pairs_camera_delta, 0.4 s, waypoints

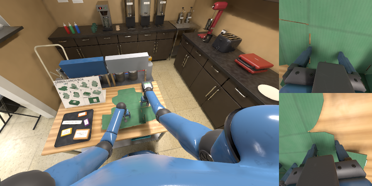R 54 122 1011, -13 63 77, 97 -9 23, 61. L -147 245 924, 0 60 80, 98 -15 12, 90. Base. Camera 896, 0 -61 -79

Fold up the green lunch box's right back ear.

R: position x=-26 y=-22 z=-35 rotation rx=-1.1 ry=-3.3 rz=+2.6 grip=-2 | L: position x=+1 y=+13 z=+8 rotation rx=-0.5 ry=+0.5 rz=+0.1 grip=+1 | base forward=+0 left=+0 turn_left=+0.1
